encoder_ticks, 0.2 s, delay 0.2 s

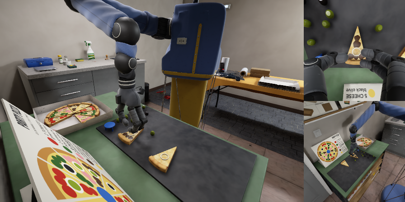R joints 104 30 -117 103 -67 7 96, 762 -124 52, 1 2 -100, 40 92 2, 29, tips 0 -26 159, 15 25 160, -15 25 160. Torso joints 695. Base. Camera 1193 135 394, -85 -32 -41, -36 93 2
3230,2386,722,3222,1286,2123,3139,29,0,-26,159,15,25,160,-15,25,160,695,0,0,2048

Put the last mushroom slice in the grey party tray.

3228,2381,720,3222,1289,2117,3127,29,0,-26,159,15,25,160,-15,25,161,695,0,0,2048
